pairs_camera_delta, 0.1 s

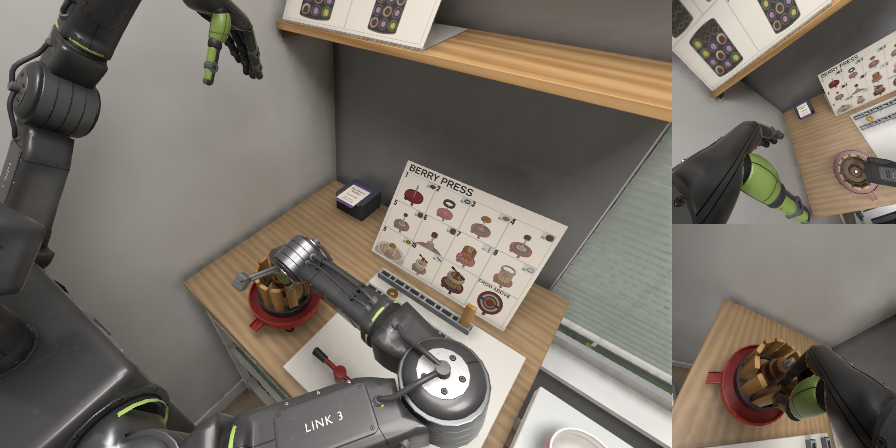R -113 134 763, 4 70 71, -42 -64 65, 0, tips 15 35 124, 16 55 126, 7 45 63, -10 43 56, -22 42 51. L -182 -268 595, -8 85 53, -50 42 -76, 96, tips 15 12 123, 21 -106 124, 4 -106 125, -13 -107 122, -28 -104 102. Base. Camera 1651, -2 -72 -69

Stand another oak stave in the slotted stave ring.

R: position x=-2 y=+3 z=+2 rotation rx=+1.4 ry=+0.6 rz=+1.0 thumb thumb_x=+1 thumb_y=+11 thumb_z=-4 index index_x=+2 index_y=-11 index_z=-4 middle middle_x=+0 middle_y=+0 middle_z=+0 ring ring_x=+0 ring_y=-1 ring_z=-1 little little_x=+1 little_y=+0 little_z=+0 | L: position x=+0 y=+0 z=+0 rotation rx=+0.0 ry=+0.0 rz=+0.0 | base forward=+0 left=+0 turn_left=+0.0
